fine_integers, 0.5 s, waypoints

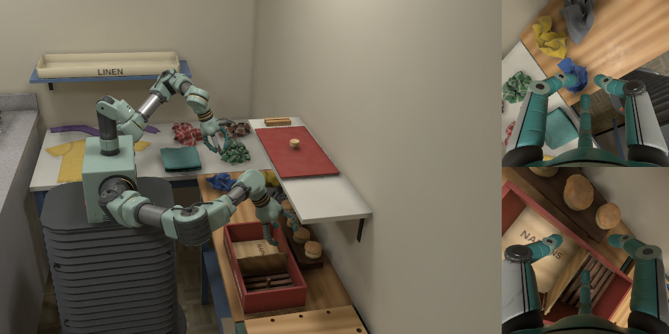R 580 -317 145, 49 -1 -87, 18 -98 11, 78, tips 0 -47 146, 40 23 147, -40 23 146. L 449 160 232, 37 -4 -93, -11 -99 0, 32, tips 0 24 146, 21 -12 146, -20 -12 146. Base. Camera 127 -1621 1156, 22 85 -49, 97 -22 4
57970,-31747,14543,29593,3159,7808,7764,0,-4698,14650,4043,2340,14659,-4048,2342,14646,44880,16004,23161,30578,-1662,5933,3159,0,2387,14647,2065,-1158,14637,-2049,-1219,14610,0,0,0

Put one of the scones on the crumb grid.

61563,-33758,12841,27530,7201,8983,7780,0,-4719,14651,4000,2316,14661,-4010,2329,14649,44867,15988,23154,30568,-1659,5928,3189,0,2378,14609,2080,-1156,14632,-2083,-1227,14621,7,21,2
